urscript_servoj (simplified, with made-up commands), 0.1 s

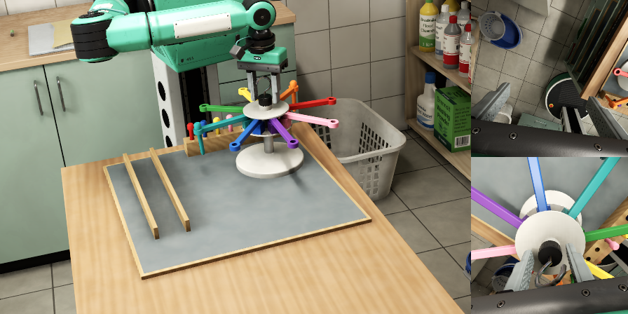R joints 100 26 -92 101 -81 91 -52, 553 -54 1049, 1 0 -100, -80 -60 -1, 47. L joints 131 52 -109 91 -65 104 -142, 568 349 1238, 0 0 -100, 0 -100 0, 110. Torso joints 625. Base. Camera 2109 -819 1794, -81 35 -46, 44 89 -9
right: servoj([1.7472, 0.4553, -1.5990, 1.7685, -1.4155, 1.5821, -0.9036])
right: rq_move(146)
left: servoj([2.2882, 0.9080, -1.8982, 1.5925, -1.1365, 1.8110, -2.4755])
left: rq_move(0)
set_torso([0.625])
set_base([0.000, 0.000, 0.0000])

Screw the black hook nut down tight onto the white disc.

right: servoj([1.7406, 0.4580, -1.5862, 1.7681, -1.4161, 1.5921, -1.3933])
left: servoj([2.2900, 0.9065, -1.8973, 1.5897, -1.1351, 1.8137, -2.4761])
set_torso([0.624])
set_base([0.000, 0.000, -0.0005])
